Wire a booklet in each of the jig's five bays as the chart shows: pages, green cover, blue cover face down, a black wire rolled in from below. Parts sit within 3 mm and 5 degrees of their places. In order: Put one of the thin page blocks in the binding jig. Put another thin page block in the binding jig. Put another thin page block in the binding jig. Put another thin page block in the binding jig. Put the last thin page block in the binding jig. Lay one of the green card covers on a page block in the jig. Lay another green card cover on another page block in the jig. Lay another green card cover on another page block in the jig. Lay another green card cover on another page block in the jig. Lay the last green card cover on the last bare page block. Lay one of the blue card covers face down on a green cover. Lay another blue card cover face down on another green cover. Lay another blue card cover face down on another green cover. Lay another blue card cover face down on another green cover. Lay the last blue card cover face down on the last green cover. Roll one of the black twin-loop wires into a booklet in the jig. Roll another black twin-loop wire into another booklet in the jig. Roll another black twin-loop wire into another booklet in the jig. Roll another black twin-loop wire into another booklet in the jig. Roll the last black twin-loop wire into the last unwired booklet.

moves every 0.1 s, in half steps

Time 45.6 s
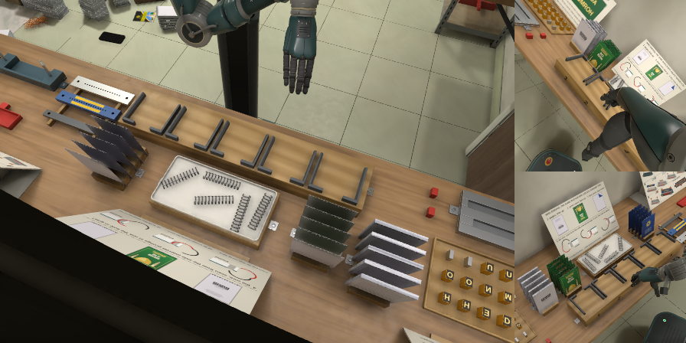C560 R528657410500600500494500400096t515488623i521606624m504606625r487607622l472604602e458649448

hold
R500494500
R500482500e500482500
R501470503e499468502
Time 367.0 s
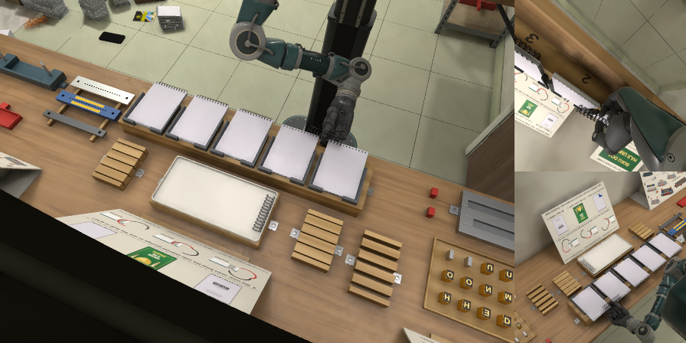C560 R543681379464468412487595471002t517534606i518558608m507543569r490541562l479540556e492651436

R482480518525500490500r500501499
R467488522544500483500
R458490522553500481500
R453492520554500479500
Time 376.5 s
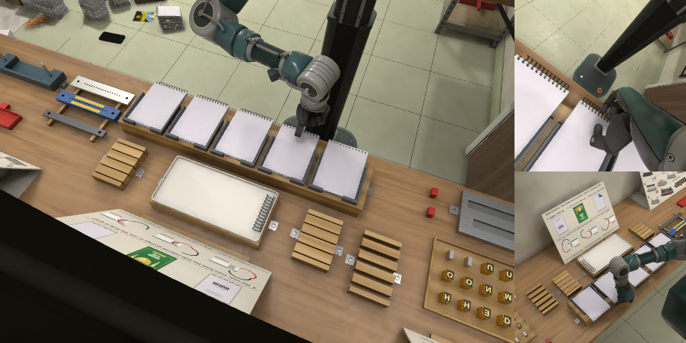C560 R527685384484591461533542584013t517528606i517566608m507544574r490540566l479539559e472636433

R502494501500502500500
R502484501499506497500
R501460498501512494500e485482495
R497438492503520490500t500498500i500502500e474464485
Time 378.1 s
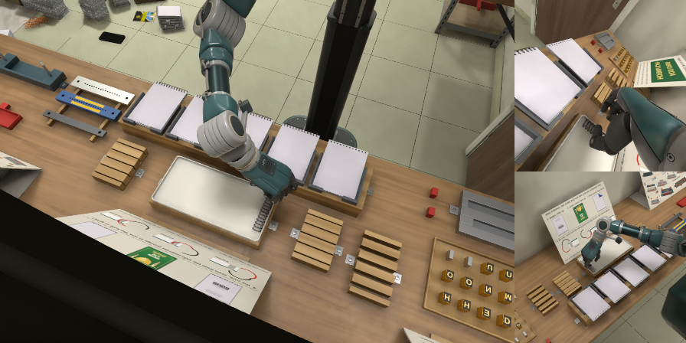C560 R506677334499600498595500470015t517526606i517568608m507544574r490540566l479539559e477629421

R477552438504528497500
R486534464501514503500
R496516485
hold
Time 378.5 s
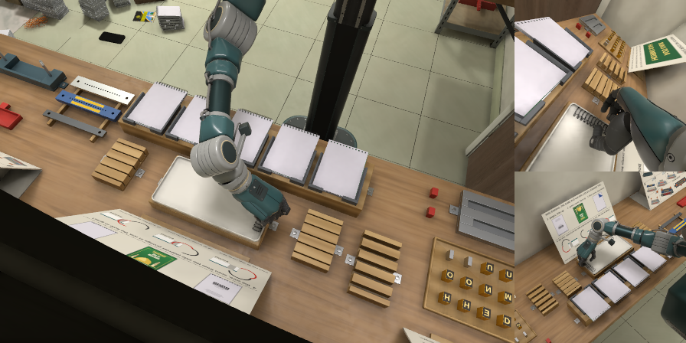C560 R503684326500600500592500460015t517526606i517568608m507544574r490540566l479539559e484626413

hold
hold
R502500501500500500500
hold
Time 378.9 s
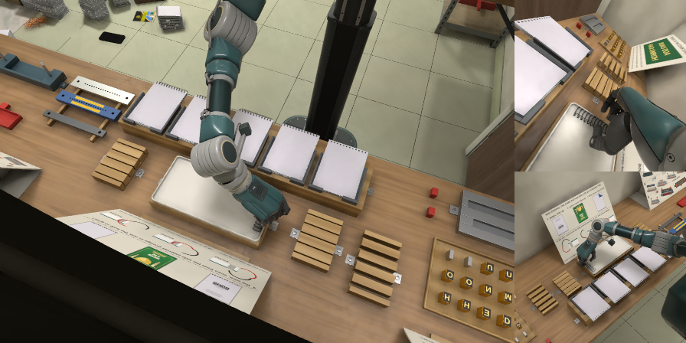C560 R503684326500600500592500460015t517526606i517568608m507544574r490540566l479539559e484626413

R499500502
R494506504498500499500
R489514504496500500500
R489524504
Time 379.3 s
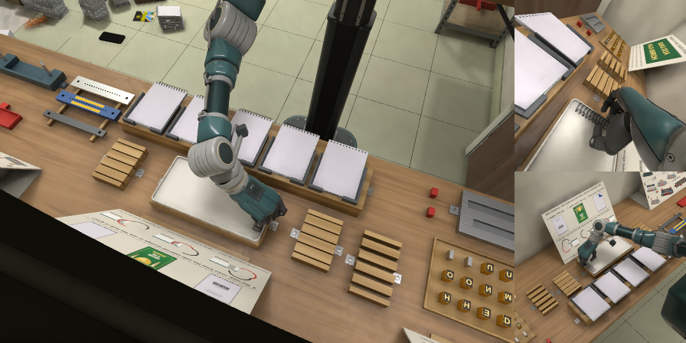C560 R501686326500600498592499460015t517526606i517568608m507544574r490540566l479539559e484627414

R488522506
R488512507
R484504510
R481502511
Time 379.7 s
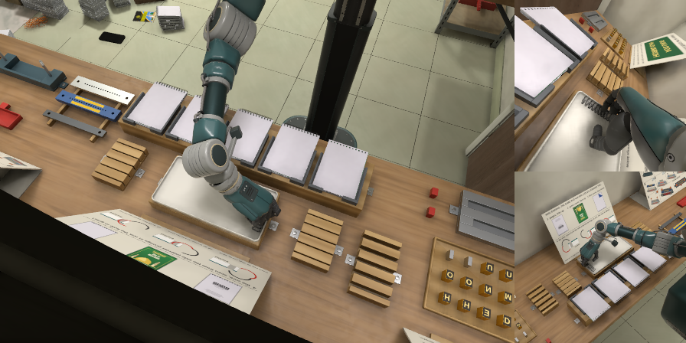C560 R497689328500600498592499460016t517526606i517568607m507544574r490540566l479539559e483627415

R482500509
R485502508
R493502505
R504502502i499500501
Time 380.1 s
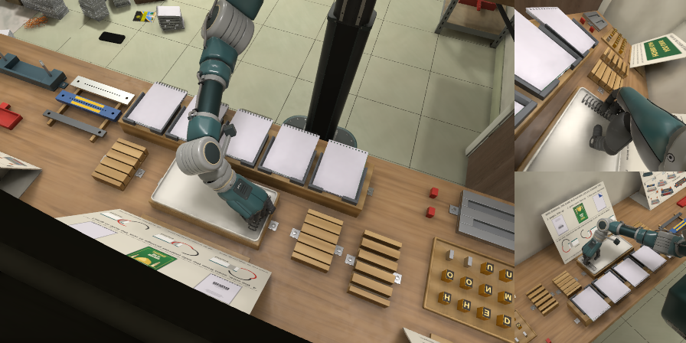C560 R495689329500600497592499461016t517526606i517569607m507544574r490540566l479539559e482627415

R509502500
hold
hold
hold
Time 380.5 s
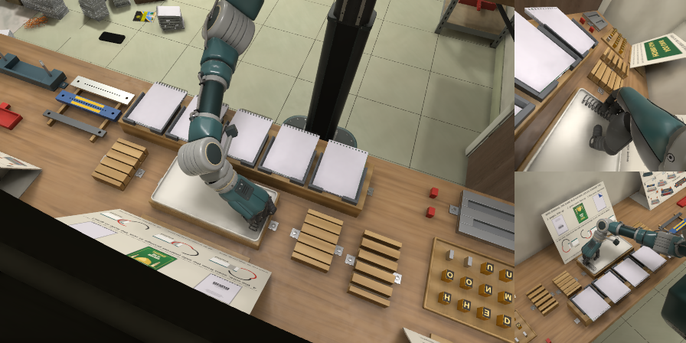C560 R495689328500600498592499460016t517526606i517568607m507544574r490540566l479539559e482627415

R501504503
R501506503
R502510501
R501512503
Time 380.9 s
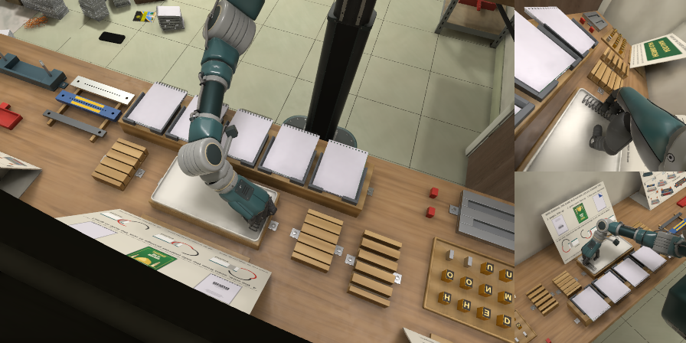C560 R496689328500600497592499461016t517526606i517568607m507544574r490540566l479539559e483627415

R501512503
Rt500505500i500501501
hold
hold
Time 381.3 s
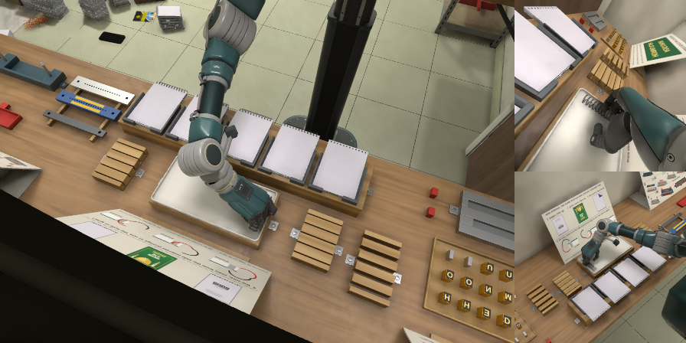C560 R496689328501600497592498461012t517530607i517568606m507544574r490540566l479539559e483627414

Rt500502500
Ri499502502
Rt500501500
Rt500502500
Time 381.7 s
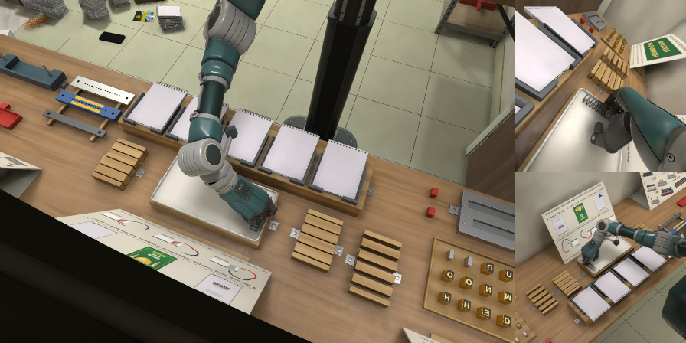C560 R496689328501600497592498461010t517531607i517569606m507544574r490540566l479539559e483627414

hold
hold
Rt500501500
hold
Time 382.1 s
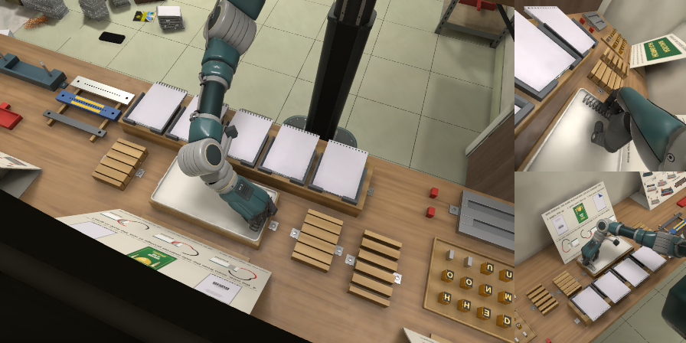C560 R496689328501600497592498461009t517533607i517570606m507544574r490540566l479539559e483627414

hold
hold
Rt500498499i500499501m500500499r500500499l500500499
Rm500500497r500500497l500500498
